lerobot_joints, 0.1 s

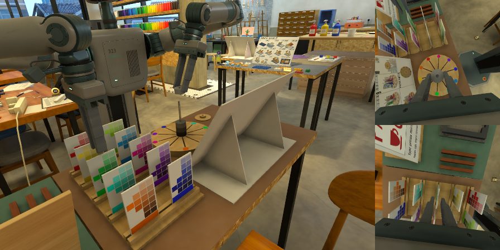R joints 110 57 -104 100 -79 91 133, 592 -380 168, -1 0 -100, -100 1 1, 21. L joints 109 28 -95 110 -66 68 -19, 517 -13 218, -6 -36 -93, -99 14 1, 40. Torso joints 617. Base. Camera 1090 -546 431, -65 63 -43, 71 70 -6
{"right_j1.pos": 110.2, "right_j2.pos": 56.8, "right_j3.pos": -103.8, "right_j4.pos": 100.3, "right_j5.pos": -78.7, "right_j6.pos": 91.4, "right_j7.pos": 133.1, "right_grip.pos": 16, "left_j1.pos": 109.5, "left_j2.pos": 27.8, "left_j3.pos": -95.1, "left_j4.pos": 109.8, "left_j5.pos": -65.5, "left_j6.pos": 67.5, "left_j7.pos": -18.6, "left_grip.pos": 32, "t1.pos": 617.4, "forward.pos": 0.0, "left.pos": 0.0, "turn_left.pos": 0.0}

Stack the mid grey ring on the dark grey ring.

{"right_j1.pos": 110.3, "right_j2.pos": 56.8, "right_j3.pos": -103.8, "right_j4.pos": 100.4, "right_j5.pos": -78.7, "right_j6.pos": 91.4, "right_j7.pos": 133.1, "right_grip.pos": 16, "left_j1.pos": 108.7, "left_j2.pos": 26.5, "left_j3.pos": -95.3, "left_j4.pos": 109.3, "left_j5.pos": -66.7, "left_j6.pos": 66.4, "left_j7.pos": -17.9, "left_grip.pos": 24, "t1.pos": 617.4, "forward.pos": 0.0, "left.pos": -0.1, "turn_left.pos": 0.0}
